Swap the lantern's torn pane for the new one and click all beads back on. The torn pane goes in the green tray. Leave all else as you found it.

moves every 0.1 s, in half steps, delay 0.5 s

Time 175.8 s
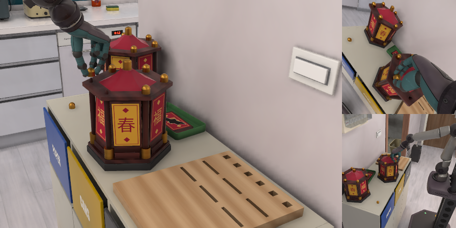C525 R450579483500600500561500579012t515532625i524558625m506560625r490543556l478542551e368496412

hold
hold
hold
hold
Rt500508498i499497499m500495498
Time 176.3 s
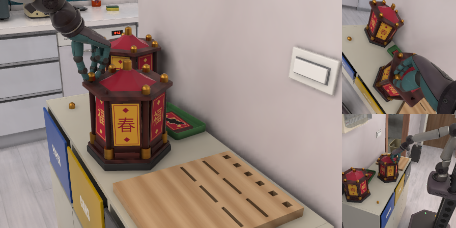C525 R450582483500600500561500579012t515532625i524558625m506560625r490543556l478542551e369496412

Rt500501500i500499500m500499500
Rt500498500i500502500m500502500
Rt500496500i500504500m500504500
Rt500492500i500510500m500509500r500499502l500499501
Rt500492500i500511500m500510500r500498503l500499504
Rt500496500i500507500m500506500r500498507l500499503
Rr500500504l501499505
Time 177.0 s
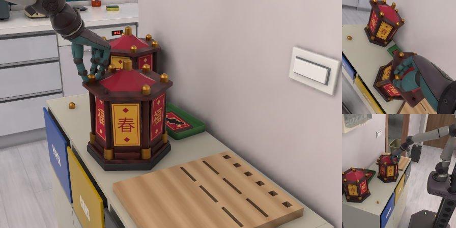C525 R450582483500600500561500579014t515530625i524559625m506561626r490543556l478542551e369496412

Rr500500503l500500503
Rr500500502l500500503
R499490497r500500502
R499472497r500500502
R494458510l501500501
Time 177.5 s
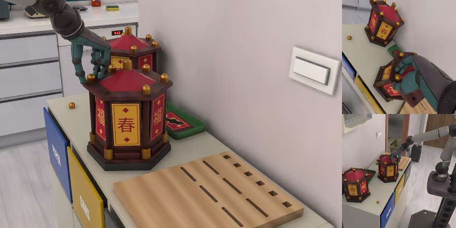C525 R450582483500600500561500579033t515523625i524570625m506571626r490541562l478540555e369496412

R480458537500502500500r500499501
R467476571500504500500r500499501
R452504599500506500500r500499501l500499501
R446530614500508500500
R443552622500510500500
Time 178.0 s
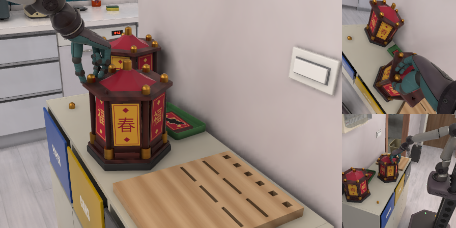C525 R450580483500600500561500579033t515523625i524570625m506571626r490541564l478540558e368496412

R441566621502512501500
R442576619503512499500
R444582615503512499500
R445586612503512499500
R446590610503512499500
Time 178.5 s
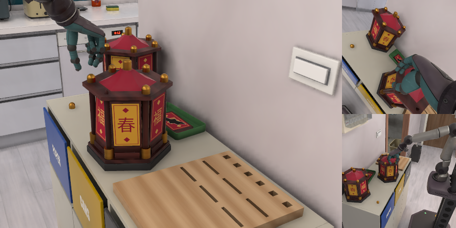C525 R442580500500600499564501577033t515523625i524570625m506571626r490540566l478539559e374496414

R449592609503512499500
R449594607503510499500
R450594605500510500500
R450594605500510500500
R453596604500510500500
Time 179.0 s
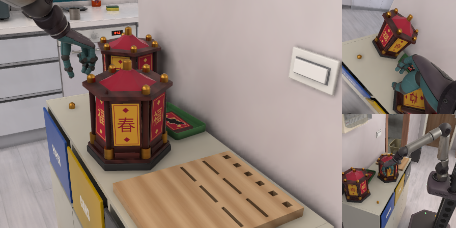C525 R432594521500600499569501572033t515523625i524570625m506571626r490540566l478539559e386499430

R456590596503508499500
R463578580503506499500e491562596
R472556558503504499500
R484532533
hold
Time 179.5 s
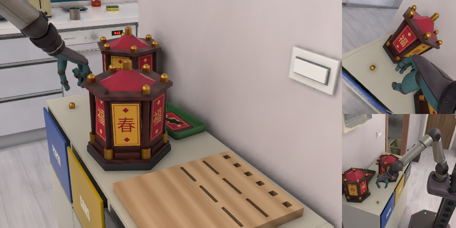C525 R423613542500600499574501567033t515523625i524570625m506571626r490540566l478539559e388509455

hold
R498500499
hold
hold
R499512497
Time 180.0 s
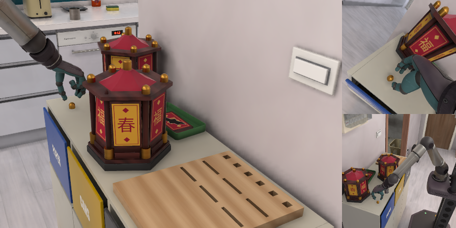C525 R417626556500600500576500564033t515523625i524570625m506571626r490540566l478539559e386517468

R499526497
R499540497
R498542499
R499532497
hold
hold
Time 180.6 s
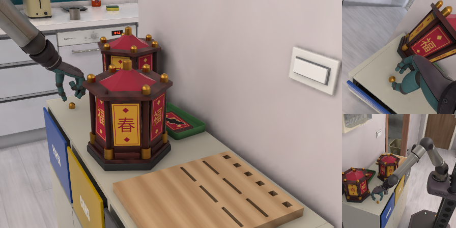C525 R417627556500600500577500564033t515523625i524570625m506571626r490540566l478539559e386518469

Rt500507500i500495500m500495500
hold
Rt500507500i500495500m500494500
Rt500506500i500495500m500494500
Rt500506500i500495500m500494500
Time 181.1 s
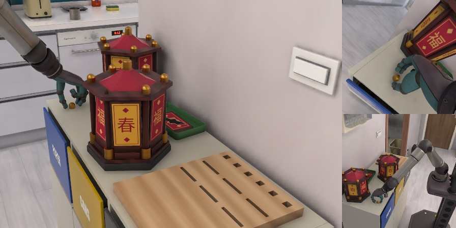C525 R416633556500600500576500564033t515523625i524570625m506571626r490540566l478539559e385521472

Rt500506500i500495500m500494500
Rt499501499i500494500m500500499
Rt499504499i499499500m500497499
Rt500510497i499498499m500495498r500500499
Rt502515496i499496498m500493498r500500497l501500497
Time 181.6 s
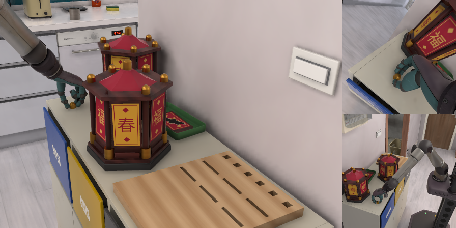C525 R416633556500600500576500564016t516532625i524563626m506563626r490540566l478539559e385521472

R499494497m500493497
R500478496r500500497
R501458492500502500500t500512496i499495498r500500497l501501497
R509438473500506500500
R516426450500510500500r500500497l500500498
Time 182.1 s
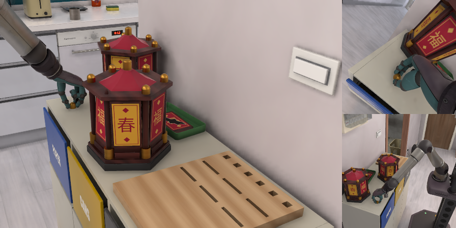C525 R416633556500600500576500564013t515533625i524560626m506562626r490540565l478539559e385521472

R525416424500516500500r500501497l500500498
R532406407500518500500
R536402398500520500500
R539400395500522500500r499501498l500501499
R540400393500522500500t501513496i499494498m500492497
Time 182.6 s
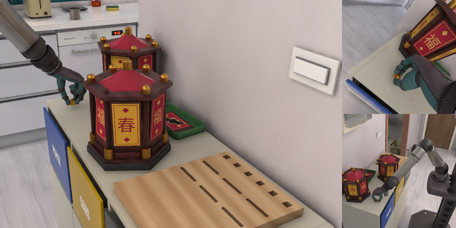C525 R417627555500600500577500563012t516534625i524560625m506562626r490540560l479540554e385517467

R541400391500524500500t501515495m500491496l500501499
R542402392498524499500t501516495i498493498r500501499l500501499
R545404391497526501500
R547406392497526501500r500502499
R550408391499528502500
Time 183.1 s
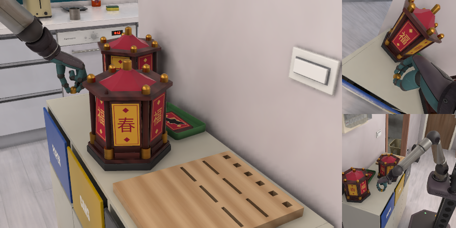C525 R424610537500600501585499553012t516534625i524560625m506562626r490541557l479540552e383505448

R554410390500528500500
R558412390500530500500
R562420387500530500500t501515496i499494498
R566426387500530500500t501512496i499495498m500493497
R570436382500528500500
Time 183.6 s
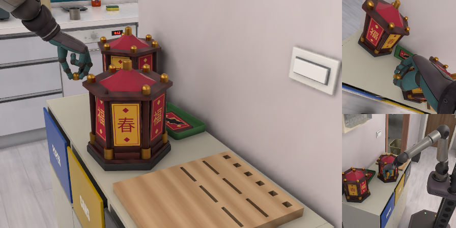C525 R432591517500600500592500538012t516534625i524560625m506562626r490543556l478542551e378498428

R572446378498526499500t501512496
R572464374498524499500i499495499
R572482372498522499500
R566508376500518500500
R557526387500514500500
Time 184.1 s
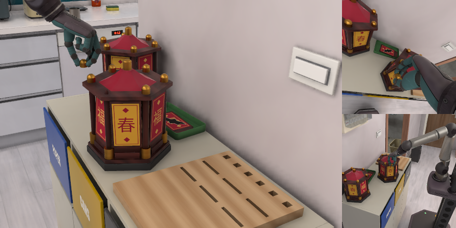C525 R444575496500600501598500519012t516534625i524560625m506562626r490543556l478542551e372496415

R541540415
R526542443t500513496i499494498m499492497
R512532470t500515496
Rt500512496i499495498m500493497
hold
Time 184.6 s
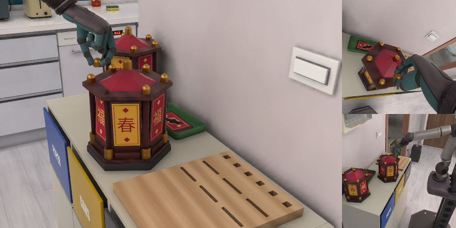C525 R458571472500600500600500504012t516534625i524560626m507562626r490543556l478542551e368497409

hold
Rt501512497
hold
hold
R500504500
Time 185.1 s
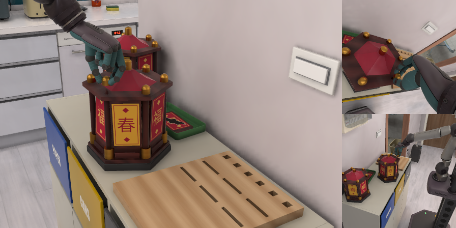C525 R463577463500600500600500502012t516534625i524560625m506562626r490543556l478542551e368497409

R500508500
R500512500
R501514498
R501516498
R499516497
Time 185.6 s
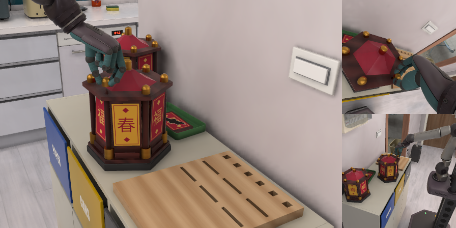C525 R463577463500600500600500502012t516534625i524560625m507562626r490543556l478542551e368497409

R499516497
R499514497
R499510497
R501506498
hold
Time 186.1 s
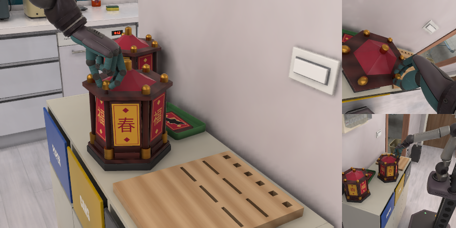C525 R463580463500600500600500502012t516534625i524560625m507562626r490543556l478542551e369496411

hold
hold
Rt500507498i499498499m500496499
Rt500501500i500499500m500499500
Rt500498500i500502500m500502500
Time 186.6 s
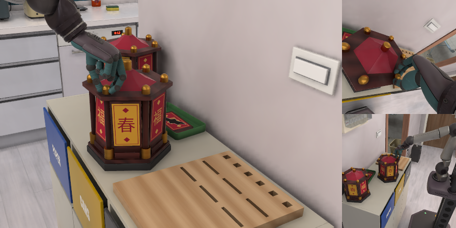C525 R463582463500600500600500502012t516534625i524560625m507561626r490543556l478542551e369496411

Rt500496500i500504500m500504500
Rt500490499i500510500m500509499r500499502l500499501
Rt500490499i500511500m500510499r500498504l501498503
Rt499494499i500505500m500504499r500497505l501498506
Rt499499500r500499506l500500504
R499494497m500499500l500500502
R499484497r500501503l500500502
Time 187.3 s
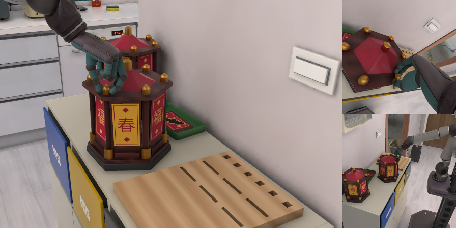C525 R463582463500600500600500502019t516530625i524563625m507565626r490543556l478542551e369496411

R498470499502502496500r500500502
R496460498500502489500r500500502
R496454498501500483500l501500501
R494452498500500478500r500499501
R496458498500500478500l500500501
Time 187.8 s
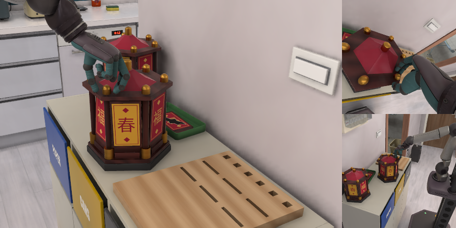C525 R463582463500600500600500502033t515523625i524570625m507571625r490541563l478540557e369496411

R496472498500500485500
hold
hold
hold
hold
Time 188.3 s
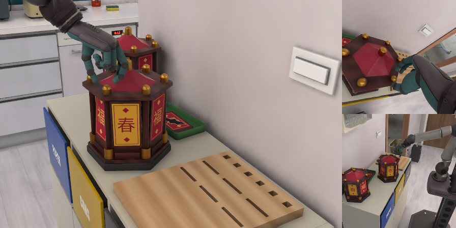C525 R463573463510599500599490501033t515523625i524570625m507571625r490540566l479540559e365497406

Rt503502500i500503501m500500501
Rt525512498i501515501m500511503r500500502l501500501
Rt546533487i502544493m500538503r499507531l500499514
Rt547551471i502562476m499557494r495546554l493518539
Rt522559458i501547477m498563477r494591535l484559539
Rt493551461m498542475r495591500l480579510
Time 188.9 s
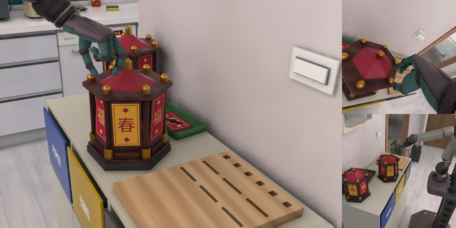C525 R463572464514599500599486501033t515523625i524570625m507571625r490540566l478540559e364497405

Rt490527478i500509491r495555478l486558488
Rt492509493i499503497m499502497r499511492l497525484
Rt497495505i494483514m499481514r499495503
Rt494481512i491450528m499435520r501459517l502486509
Rt485467512i492422522m501405489r505418499l510443512
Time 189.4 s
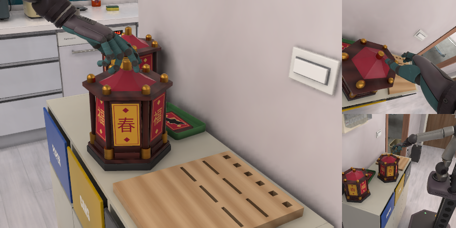C525 R463572464514599500599486501034t568592582i526637604m505646610r484624615l462595604e364497405

Rt473459503i497429507m503421454r507416463l517423484
Rt471463494i501459497m501463453r505450448l514443459
Rt480476495l510479465
Rt489489496i500496499m500499493l503498486
Rm500500498r500500496l501500495
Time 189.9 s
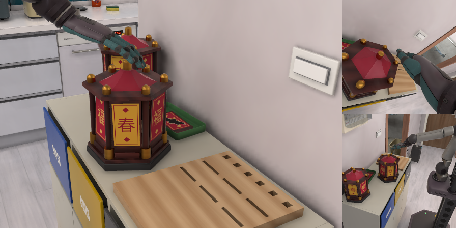C525 R463572464514599500599486501000t555589585i518606624m504602626r484609618l461608597e364497405

R499500497501494498500t498499497i500499500l500501496
R500502496502480494500t499499498
R500504494503466493500
R499506493504456491500t499500499
R499506493504450491500
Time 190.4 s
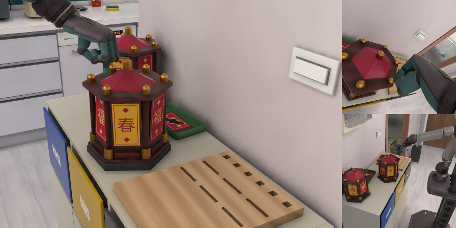C525 R463572464514599500599486501000t523545583i517549625m506543575r490540568l478538563e364497405

R499506493502450490500
R500506494503450488500
R500504494503450488500
R500506494505454489500
R500508494503462493500
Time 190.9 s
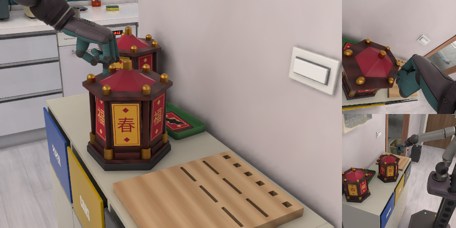C525 R463573463517598505596482521000t521544581i518547624m506544574r490540566l478539560e361498401

R502516494502474494500
R502524496
R502526496
R499524497
R497522497
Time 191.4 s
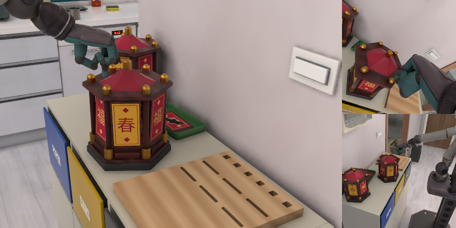C525 R463573463521597512585476548000t521544580i518547624m506544574r490540566l478539560e362499393

R496520498
R497518497
R497524497
R497526497
R496526498i499501500
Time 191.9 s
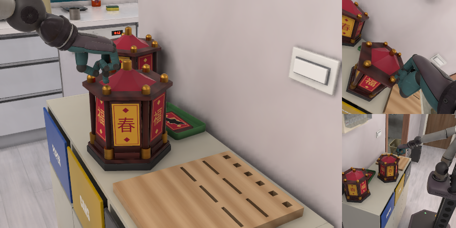C525 R463578462521597515580474555000t521544580i518547624m506544574r490540566l478539560e365499392

hold
Ri499502501
Ri500501500
Ri499503501
Ri500501500
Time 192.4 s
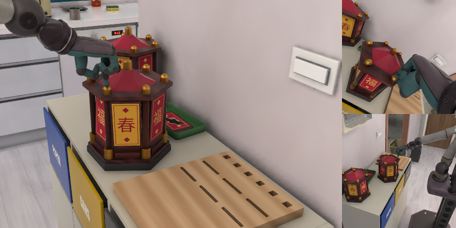C525 R463579462523596516579472554000t521544580i517547624m506544574r490540566l478539560e365499392

R496518498i500499500
R496504498i500501500
R501488498
R506474500i500499500
R522466500i499503501
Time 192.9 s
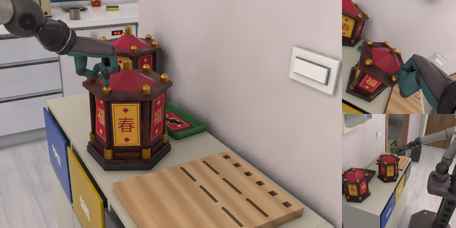C525 R463578462523596516579472554000t521544580i517548625m506544574r490540566l478539560e365499392

R545470501i500498500
R566484501i500498500
R576494505
R574498505
R566498503
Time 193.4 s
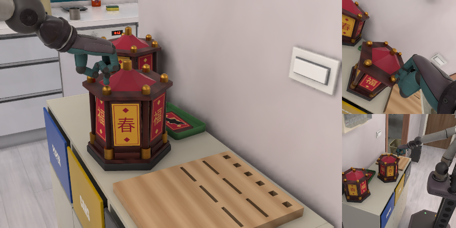C525 R463576462521597515580474554000t521544580i517550625m506544574r490540566l478539560e365500391

R560496501
R556500501i500499500
R549506501
R537516500i500500501
R522524498
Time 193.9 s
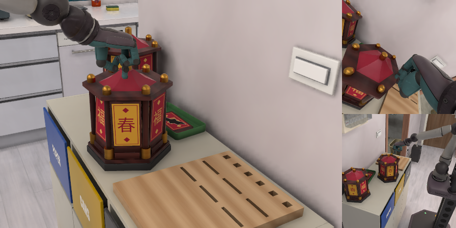C525 R476574463521597515580475555000t521544580i517548624m506544574r490540566l478539560e374498398

R509526499
R501526498
R498522499
R497520497
R497522497
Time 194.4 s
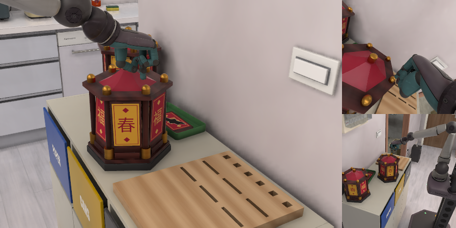C525 R485576464521597515580474555000t521544580i517547624m506544574r490540566l478539560e383498399

R495526496
R495528496
R495528496
Ri499503501
hold
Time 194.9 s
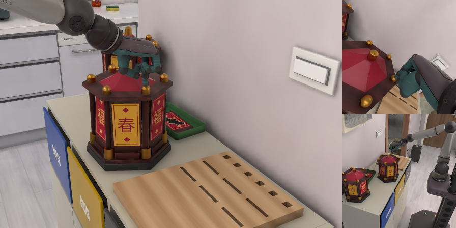C525 R486578464522596515580473554000t521544580i517547624m506544574r490540566l478539560e385499398

hold
hold
hold
R497512497
R496496498
R499480502
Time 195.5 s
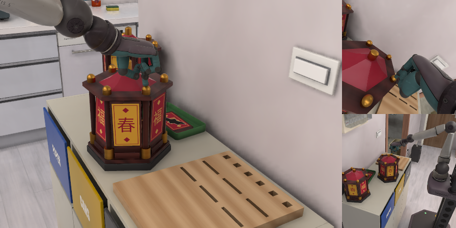C525 R486579464523596516579472554000t521544580i517548625m506544574r490540566l478539560e386499398

R504466510
R513466527
R521476543i500499500e530502512
R525490556e557512493
R523494549i500499500e560516481
R516496530
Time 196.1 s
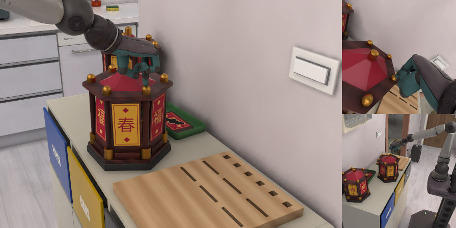C525 R486577464521597515580474554000t521544580i517549625m506544574r490540566l478539560e384499398

R508496512501500498500
hold
hold
hold
hold
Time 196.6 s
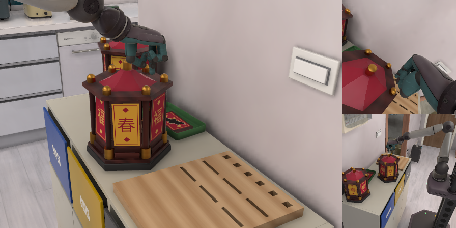C525 R490574473521597515580474555000t521544580i517548625m506544574r490540566l478539560e392500398

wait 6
R496498498
hold
hold
hold
hold
hold
R498494499
R499488497501500498500
R497482497502500496500
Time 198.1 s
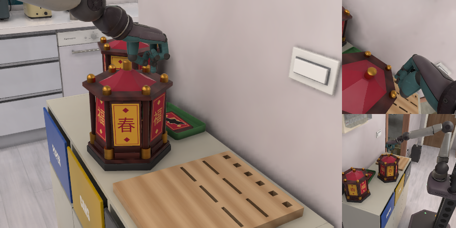C525 R490574473521597515579474555000t521544580i517547624m506544574r490540566l478539560e392501398

R498474495502500494500
R498468495503502493500
R498460495503502493500
R496456494504502491500
R496450494504502491500
R493446495504502491500
R493444497503500488500
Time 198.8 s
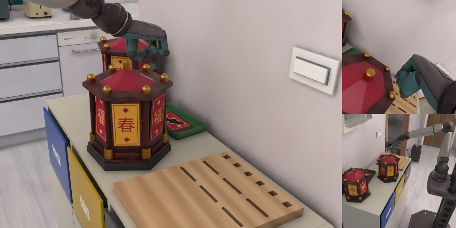C525 R490570473524596516579471554000t521544580i517547624m506544574r490540566l478539560e390500397

R491442496503500488500
R490444498501500487500
R489444500501502487500
R488448504498502488500
R489452506498502488500
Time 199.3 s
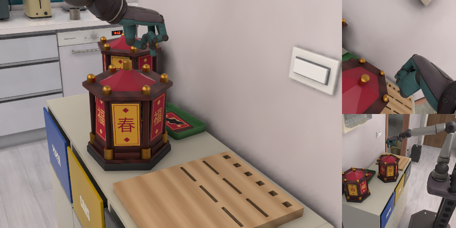C525 R489560472531594518577465553000t521544580i517547624m506544574r490540566l478539560e384499397

R487456510496500490500e467494523
R488464512496500490500e468494530
R489470515495500491500e470494535
R492480518492500492500e476494538
R494488519493500495500e481496540
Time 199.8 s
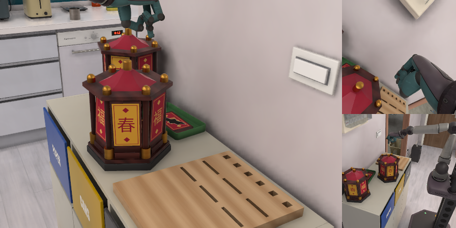C525 R488550473538591517575459552000t521544580i517547624m506544574r490540566l478539560e377498399

R497498523493498497500e487496542
R500508522492498499500e493498543
R503518523492498499500
R506526522493500501500
R509532521494500504500e514500540
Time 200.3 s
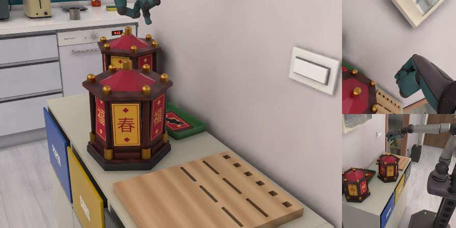C525 R486545476543589513572457554000t521544580i517547624m506544574r490540566l478539560e372497406

R509536519493500506500e520500536
R513542516494500508500e526502532
R516548513495498511500e531502530
R517550511499498513500e535504525
R516548509500498511500e535504519
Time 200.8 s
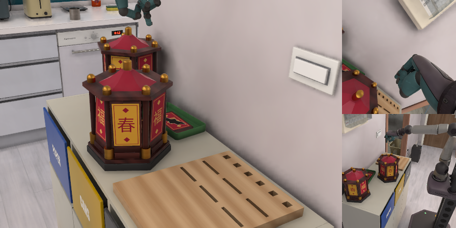C525 R487548480543590509572460556000t521544580i517547624m506544574r490540566l478539560e371496414

R517548507502500512500e537504515
R516546504502500512500e537504509
R516544502504500512500e539504505
R515540500504500512500e537504500
R513536499506500511500e536504497
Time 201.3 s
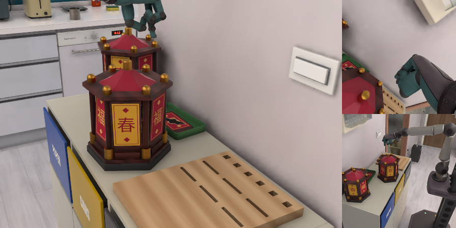C525 R490557483537593507574466558000t521544580i517547624m506544574r490540566l478539560e377497420

R512530498506500511500e532506496
R510528496507500509500e531506493
R509522495507500509500e527504492
R509518495506502507500e525504491
R506514496506502507500
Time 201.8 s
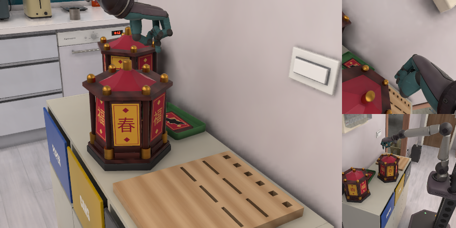C525 R493566485529595509577471557000t521544580i517547624m506544574r490540566l478539560e384498421

R506512496
R504508495505500504500
R503506497
R502504496503500503500
R501502498
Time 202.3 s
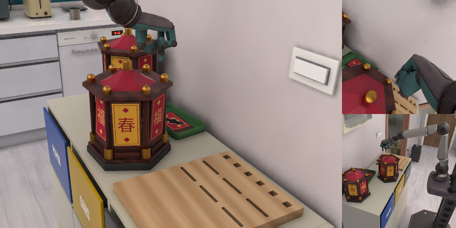C525 R495570484524596512579474556000t521544580i517547624m506544574r490540566l478539560e390499420

hold
hold
hold
R498510499
R500520500501500498500
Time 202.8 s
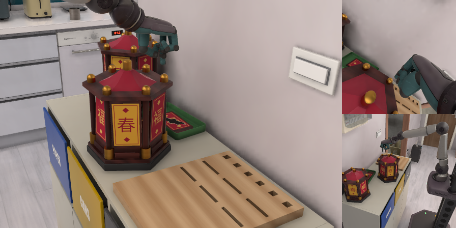C525 R495572484521597514579474555000t521544580i517547624m506544574r490540566l478539560e391499419

R500530500
R501530498
R499526497
R497522497
R499518497
R499516497
